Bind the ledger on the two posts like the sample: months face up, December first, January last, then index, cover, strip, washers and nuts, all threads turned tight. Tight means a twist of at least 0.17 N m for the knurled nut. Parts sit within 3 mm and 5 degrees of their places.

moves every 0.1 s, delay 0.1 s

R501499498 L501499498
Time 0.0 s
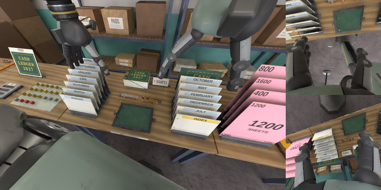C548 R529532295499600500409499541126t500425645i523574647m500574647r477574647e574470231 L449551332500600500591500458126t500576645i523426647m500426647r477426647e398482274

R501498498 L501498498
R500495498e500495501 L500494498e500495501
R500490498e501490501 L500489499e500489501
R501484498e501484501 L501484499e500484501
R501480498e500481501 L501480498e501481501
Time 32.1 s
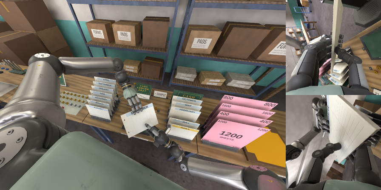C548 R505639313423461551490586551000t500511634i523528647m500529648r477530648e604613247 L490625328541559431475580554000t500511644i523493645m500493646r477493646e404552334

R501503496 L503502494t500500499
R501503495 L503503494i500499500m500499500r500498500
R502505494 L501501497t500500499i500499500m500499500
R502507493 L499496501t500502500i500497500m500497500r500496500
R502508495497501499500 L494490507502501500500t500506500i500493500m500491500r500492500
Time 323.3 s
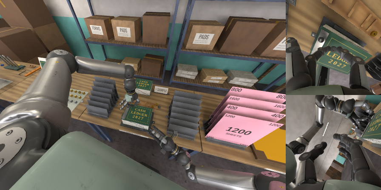C548 R514640304423459550489584553033t500473646i523509646m500523647r477523647e610611242 L477656359500600500598500520014t500517645i523404635m500485647r477405636e416552340

L469501464e468499484
L476503471
L484504480
L492504489
L497503494
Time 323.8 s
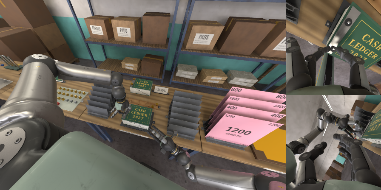C548 R514640304423459550489584553033t500473646i523509646m500523647r477523647e610611242 L464658344500600500598500520014t500517645i523404635m500485647r477405636e400552332

L499501497
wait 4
L501499499
hold
L501499498
hold
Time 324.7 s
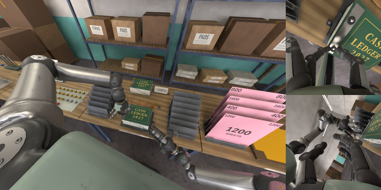C548 R514640304423459550489584553033t500473646i523509646m500523647r477523647e610611242 L463659343500600499598500520014t500517645i523404635m500485647r477405636e399553331

hold
L501499499
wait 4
L500500499
hold
L500501499
L500502499
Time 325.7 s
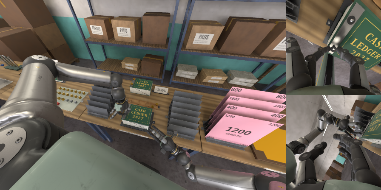C548 R514640304423459550489584553033t500473646i523509646m500523647r477523647e610611242 L464659343500600499598500520014t500517645i523404635m500485647r477405636e399553332

L500503499
L501504499
hold
L500501499
hold
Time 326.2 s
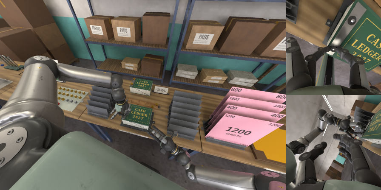C548 R514640304423459550489584553033t500473646i523509646m500523647r477523647e610611242 L464661343500600499598500520014t500518645i523404635m500486646r477405636e400554332

hold
Li500498498m500502499r500497498
L500499498t500499500i500499499m500501500r500499499
Lt500501500i500499500m500499500r500499500
Lr500501501
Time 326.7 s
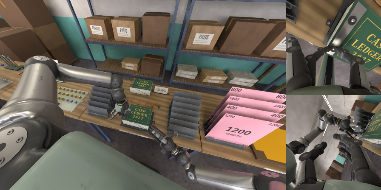C548 R514640304423459550489584553033t500473646i523509646m500523647r477523647e610611242 L464661343500600499598500520015t500518645i523406636m500485646r477404635e400554332

L500499499t500501500m500499500
Lt500501500i500499500m500499500
Lt500503500i500499500m500497500
Lt500506500i500498499m500492500r500498499
Lt500507500i500496497m500492500r500496496
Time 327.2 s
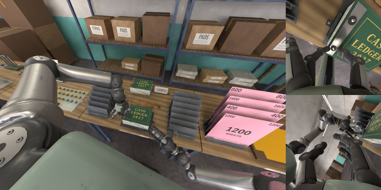C548 R514640304423459550489584553033t500473646i523509646m500523647r477523647e610611242 L464661343500600499598500520019t500520645i523404635m500483646r477405635e400554332

Li500495496r500495496
Li500496496
Li500497497
Lr500496496
L500498499i500496496r500497497
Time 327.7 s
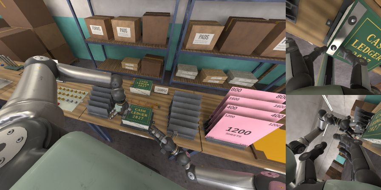C548 R514640304423459550489584553033t500473646i523509646m500523647r477523647e610611242 L464661343500600499598500520033t500526645i523401632m500476646r477400632e400554332

L500497499i500496496
L501494499r500496496
L501490499r500496496
L505486501500502500500
L510484505500505500500
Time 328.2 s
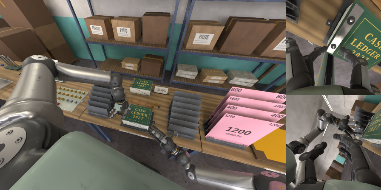C548 R514640304423459550489584553033t500473646i523509646m500523647r477523647e610611242 L464658344500600499598500519033t500526645i523401633m500476646r477401632e399553331

L519486512500509500500
L528491519501514500500
L534495522500517500500e535492519
Re499501500 L537497524500518500500
L536498524500519500500
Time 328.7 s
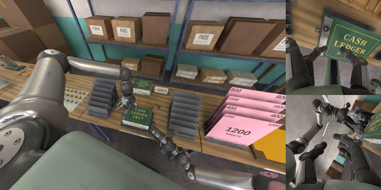C548 R514641304423459550489584553033t500473646i523509646m500523647r477523647e609612242 L477654353500600499600500496033t500526645i523401633m500476646r477401632e410551337

L536499524500519500500
L537497525501519500500e542493512
L536499524501518500500
L536498525501519500500i500496496
L536499524500519500500
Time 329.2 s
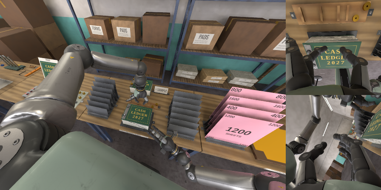C548 R514640304423459550489584553033t500473646i523509646m500523647r477523647e610611242 L497653367500600500592500461033t500526645i523401633m500476646r477401632e432548344

L535500523500518499500
L534503521501518499500
L529514514501516500500i500496496
L526526507501515500500
L520535500501513500500
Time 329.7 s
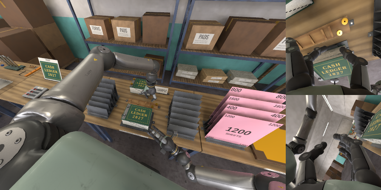C548 R513640304423459550489584553033t500473646i523509646m500523647r477523647e609611242 L515658377500600499574500433033t500526645i523402633m500476646r477401632e455550345

L514538496501510500500
L509530495500507499500i500496496
L505519496500504499500
L501508498
Li500494494
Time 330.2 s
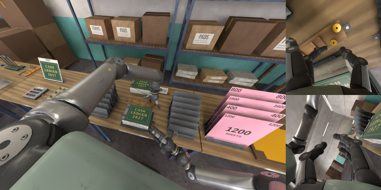C548 R513640304423459550489584553033t500473646i523509646m500523647r477523647e609611242 L521673376500600499564499423033t500526645i523402633m500476646r477401632e467560343

hold
hold
L500506499i500496496
L500514499
L499519498
L500518499
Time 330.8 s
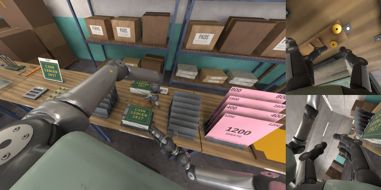C548 R513640304423459550489584553033t500473646i523509646m500523647r477523647e609611242 L521677376500600499564500423033t500526645i523401633m500476646r477401632e468563342

L500514499
L499508499i500496496
hold
hold
L499501499
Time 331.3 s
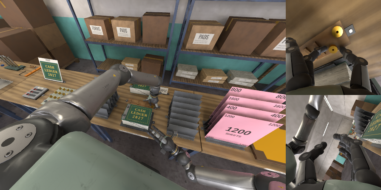C548 R513640304423459550489584553033t500473646i523509646m500523647r477523647e609611242 L522683376500600499564499423032t500526645i523402633m500476646r477401632e470567341

Li500496496
Lt500498500m500501500r500497497
Lt500495500m500504500
hold
Lt500495500m500504500
Lt500494500m500504500r500496496
Lm500504500
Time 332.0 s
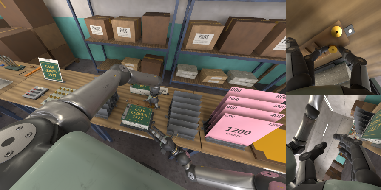C548 R513640304423459550489584553033t500473646i523509646m500523647r477523647e609611242 L522683376501600499564499423027t500524645i523402633m500479646r477402633e471568341

Lt500494500m500505500
Lt500497500m500499500
L497501500t500494498i500496497m500507498r500496497
Lt500490496i500499499m500514495r500499499
Lt500486495i500503502m500520492r500503502
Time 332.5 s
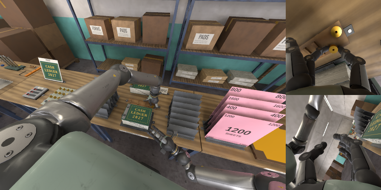C548 R513640304423459550489584553033t500473646i523509646m500523647r477523647e609611242 L522683376501600499564499423022t500521646i523402633m500481647r477402633e471568341

Lt500487495i500507505r500507505
Lt500487495i500506505m500519492r500506505
Li500507505r500507505
Li500507504r500507504
Li500506504r500506504
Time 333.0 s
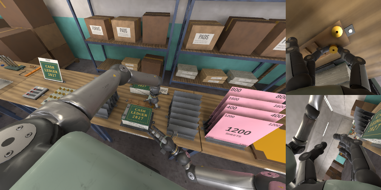C548 R513640304423459550489584553033t500473646i523509646m500523647r477523647e609611242 L522683376500600499564499423019t500519645i523407637m500483646r477407637e471568341

Li500506504r500507504
Li500507504r500507504
Li500504502r500505503
Lr500504502
Li500502501
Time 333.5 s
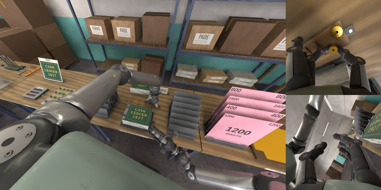C548 R513640304423459550489584553033t500473646i523509646m500523647r477523647e609611242 L522683376500600499564499423019t500519645i523417643m500483646r477416643e471568341

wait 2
L498497499
L498492499
L497480500500499500500i500501500r500503501
L494468501500497500500
L491457502500494500500i500501500r500503501
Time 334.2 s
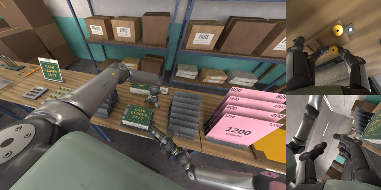C548 R513640304423459550489584553033t500473646i523509646m500523647r477523647e609611242 L521679376500600499564500423019t500519645i523420644m500483646r477419644e469565341

L488451502500492500500i500502501
L484455501500490500500
L479465498500488500500
L474480493500485500500
L470491490499483500500
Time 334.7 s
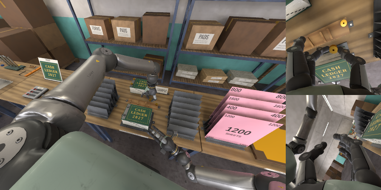C548 R513640304423459550489584553033t500473646i523509646m500523647r477523647e609611242 L514657378500600500576500435019t500519645i523422645m500483646r477422645e455551345

L467496488499482500500
L467498488500481500500
L467498487500481500500
L467498487500482501500
L466498487500482501500
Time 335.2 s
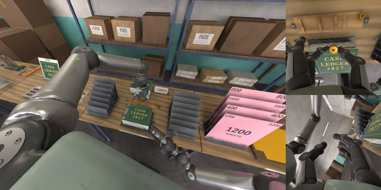C548 R514640304423459550489584553033t500473646i523509646m500523647r477523647e610611242 L497655372501600500593499464019t500519645i523422645m500483646r477422645e436550345

L467498487500481500500
L468499487499481500500
L467499487499481500500
L470500488500483500500
L473502489500485500500
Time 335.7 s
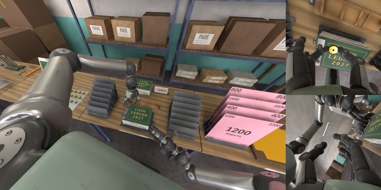C548 R514640304423459550489584553033t500473646i523509646m500523647r477523647e610611242 L479654366500600500600500500019t500519645i523422645m500483646r477422645e417551340

L479504491500488500500
L485504494500491500500
L492503496
L497501498500498500500
L500500498
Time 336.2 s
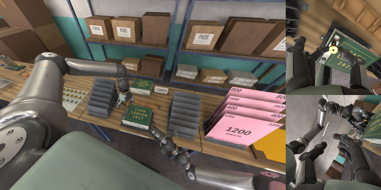C548 R514640304423459550489584553033t500473646i523509646m500523647r477523647e610611242 L468656362500600500598500519019t500519645i523422645m500483646r477422645e407553336

hold
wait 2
L500499499
L501500500
L501500501
L501500501
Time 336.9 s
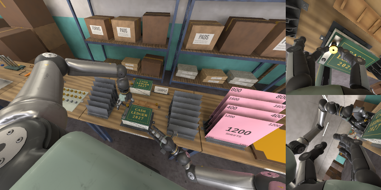C548 R514640304423459550489584553033t500473646i523509646m500523647r477523647e610611242 L468657362500600500598500520019t500519645i523422645m500483646r477422645e407553336

L501500500
L501500499
hold
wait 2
L500500498
L500501498
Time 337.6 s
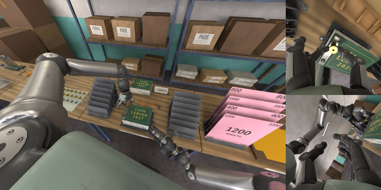C548 R514640304423459550489584553033t500473646i523509646m500523647r477523647e610611242 L469657363500600500598500520019t500519645i523422645m500483646r477422645e408553336

L500502499
L500504499
L501505499
L501504499
L500502499e504498503
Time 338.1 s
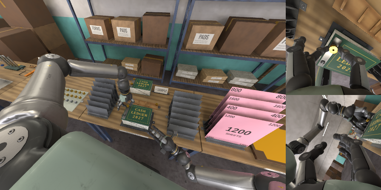C548 R514640304423459550489584553033t500473646i523509646m500523647r477523647e610611242 L469660363500600500598500520019t500519645i523422645m500483646r477422645e408554336

hold
hold
hold
L500500499500522500500t500485495i500499499m500524489r500499500
L500500498500544500500t500477490i500498499m500534481
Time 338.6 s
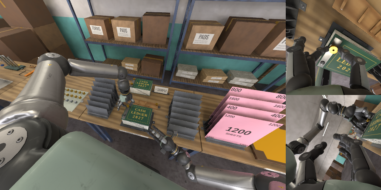C548 R514640304423459550489584553033t500473646i523509646m500523647r477523647e610611242 L469660363500600500599500517019t500519645i523422645m500483646r477422645e409553337

L500500498500552500500t500475489i500499499m500537479
L500500498500552500500m500536479r500501500
L500500498500552500500i500501500e506491503
L500500498500549500500
L500500498500531500500
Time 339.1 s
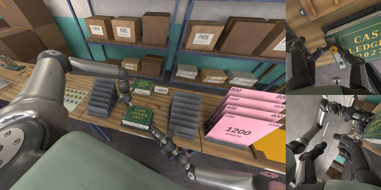C548 R514641304423459550489584553033t500473646i523509646m500523647r477523647e609612242 L469661363500600500570500428017t500519645i523422645m500484646r477422645e410551337

L500500498500510500500
hold
L500500498500500500500
Lt500481492m500529485
L500500498500498500500t500493498m500511497
L500500498500497500500t500501500m500500501
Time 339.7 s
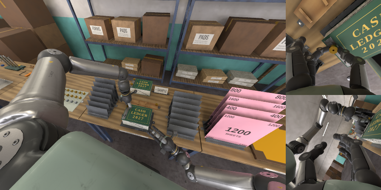C548 R514641304423459550489584553033t500473646i523509646m500523647r477523647e609612242 L469661363500600500556500417018t500519645i523422645m500483646r477422645e411550338

L499500498500497500500m500499500
L499500499500496500500t500501500
L500500499500494500500t500501500m500500499
L500499499500492500500t500503500m500498500
L500499499500484500500t500504500m500497500
